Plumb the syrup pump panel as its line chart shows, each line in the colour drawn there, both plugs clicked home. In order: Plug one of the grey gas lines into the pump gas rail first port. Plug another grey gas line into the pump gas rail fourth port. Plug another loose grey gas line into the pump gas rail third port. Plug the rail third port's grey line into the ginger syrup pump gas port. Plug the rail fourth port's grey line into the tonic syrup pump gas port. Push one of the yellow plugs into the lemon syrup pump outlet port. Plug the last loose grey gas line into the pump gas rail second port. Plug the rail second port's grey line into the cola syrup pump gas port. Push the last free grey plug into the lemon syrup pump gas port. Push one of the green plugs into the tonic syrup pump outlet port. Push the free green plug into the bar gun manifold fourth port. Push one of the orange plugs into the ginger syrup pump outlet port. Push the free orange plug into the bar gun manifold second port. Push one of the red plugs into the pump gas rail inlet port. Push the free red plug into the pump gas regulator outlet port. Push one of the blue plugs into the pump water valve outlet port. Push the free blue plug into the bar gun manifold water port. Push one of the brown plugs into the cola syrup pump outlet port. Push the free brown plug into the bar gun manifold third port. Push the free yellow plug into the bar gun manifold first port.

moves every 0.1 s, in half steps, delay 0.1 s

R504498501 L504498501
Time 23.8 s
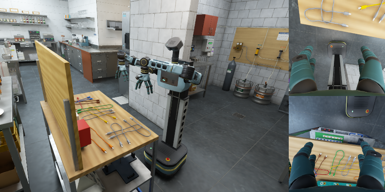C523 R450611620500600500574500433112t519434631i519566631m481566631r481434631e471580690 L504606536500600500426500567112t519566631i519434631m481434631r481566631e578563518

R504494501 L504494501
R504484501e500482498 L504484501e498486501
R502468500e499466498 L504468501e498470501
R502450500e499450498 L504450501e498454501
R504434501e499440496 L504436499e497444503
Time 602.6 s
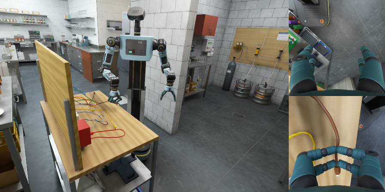C523 R441657571500600500580500560000t519494609i519507608m481508609r481491609e406595639 L564646590500600500600500494112t519566631i519434631m481434631r481566631e561591666

B509507500
B509507500
B509507500
B508507500
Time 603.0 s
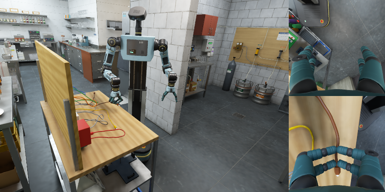C523 R444657567500600500580500560000t519494609i519507608m481508609r481491609e408595635 L567646586500600500600500494112t519566631i519434631m481434631r481566631e564591663

B508507500
B507506500
B507506500
B507506500
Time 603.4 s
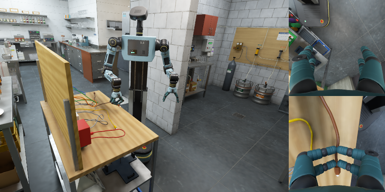C523 R447657564500600500580500560000t519494609i519507608m481508609r481491609e411595632 L569646582500600500600500494112t519566631i519434631m481434631r481566631e566591659

B507505500
B506505500
B505504500
B504504500
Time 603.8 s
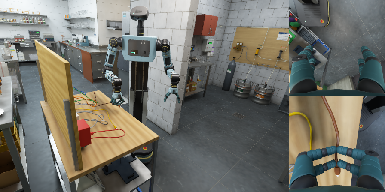C523 R448657561500600500580500560000t519494609i519507608m481508609r481491609e413595629 L571646580500600500600500494112t519566631i519434631m481434631r481566631e568591656

B503503500
B502502500
B502501500
hold
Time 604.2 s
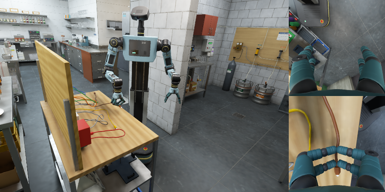C523 R450657560500600500580500560000t519494609i519507608m481508609r481491609e414595628 L572646578500600500600500494112t519566631i519434631m481434631r481566631e569591655

hold
B501501500
B502502500
B503503500
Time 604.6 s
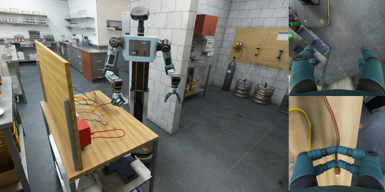C523 R450657559500600500580500560000t519494609i519507608m481508608r481491609e414596627 L572645578500600500600500494112t519566631i519434631m481434631r481566631e570591654

B504504500
B506505500
B507505500
B507506500
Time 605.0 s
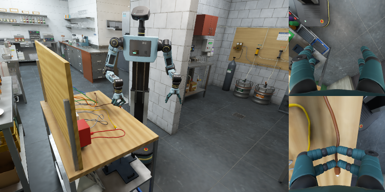C523 R451657557500600500580500560000t519494609i519507608m481508608r481491609e416595625 L574645576500600500600500494112t519566631i519434631m481434631r481566631e571591652

B507506499
B508507499
B509507500
B508507500
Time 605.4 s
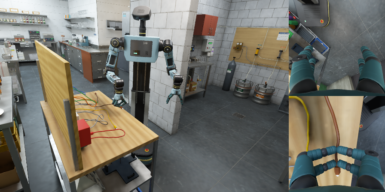C523 R453657554500600500580500560000t519494609i519507608m481508608r481491609e418595622 L576646573500600500600500493112t519566631i519434631m481434631r481566631e574591649

B508506500
B507506500
B507506500
B506505500
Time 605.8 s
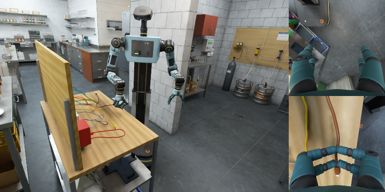C523 R456657550500600500580500560000t519494609i519507608m481508608r481491609e421595619 L579646569500600500600500494112t519566631i519434631m481434631r481566631e576591646

B505504500
B504503500
B503503500
hold
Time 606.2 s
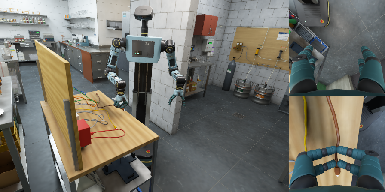C523 R458657548500600500580500560000t519494609i519507608m481508608r481491609e422595616 L580646567500600500600500493112t519566631i519434631m481434631r481566631e578591643

hold
B501500500
B503502500
B504503500
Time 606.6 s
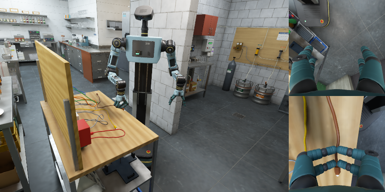C523 R458656548500600500580500560000t519494609i519507608m481508608r481491608e423596616 L581645566500600500600500494112t519566631i519434631m481434631r481566631e578591643

B504504500
B505504500
B507505500
B508506500
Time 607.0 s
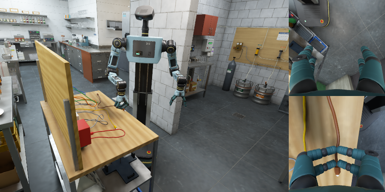C523 R460657546500600500580500560000t519494609i519507608m481508608r481491608e424595614 L582646564500600500600500493112t519566631i519434631m481434631r481566631e580591641

B508507500
B508507500
B508507500
B508507500
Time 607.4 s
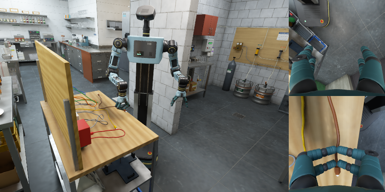C523 R462657542500600500580500560000t519494609i519507608m481508609r481491608e427595610 L585646560500600500600500494112t519566631i519434631m481434631r481566631e582591637

B508506500
B507506500
B506506500
B506505500
